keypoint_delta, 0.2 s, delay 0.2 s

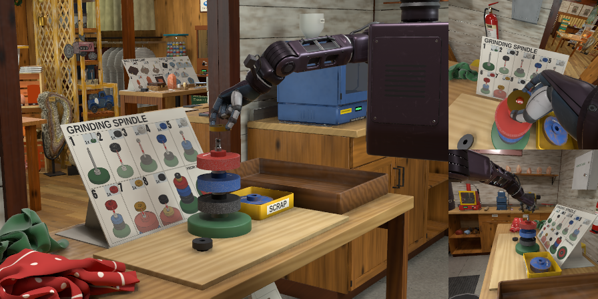R -11 206 1525, -37 87 -33, -66 1 75, 27, tips 12 13 104, 12 67 105, 6 38 53, -9 35 47, -18 35 43. Base. Camera 1325, 0 17 99, 100 2 0

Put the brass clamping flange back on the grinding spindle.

R495513501489499510509499488t501516497i502484497m500500500r500500500l500500500 B500500500
